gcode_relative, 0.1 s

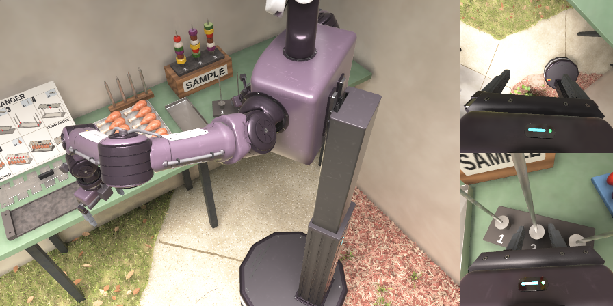R 474 -380 43, 58 -41 -71, -59 -81 -1, 49. L 452 430 293, 0 0 -100, 0 -100 0, 110. Base. Camera -237 761 1245, 37 -54 -76, -86 -50 -7

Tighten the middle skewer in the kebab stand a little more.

T1 G91 G1 X0.7 Y-0.1 Z-0.3 A-0.2 B0.0 C2.8 S49.0
